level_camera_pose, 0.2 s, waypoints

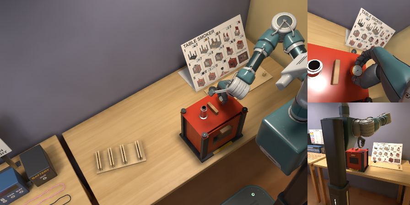R 217 1190 869, -1 100 -1, -14 1 99, 29, tips 15 25 124, 24 68 125, 7 69 125, -10 43 56, -22 42 51. Base. Camera 1477, -7 81 59, 100 9 0
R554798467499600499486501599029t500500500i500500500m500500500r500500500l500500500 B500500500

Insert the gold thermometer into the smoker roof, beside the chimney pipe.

R554799467499600499486501599014t501515497i499493498m500493498r499500501l501499501
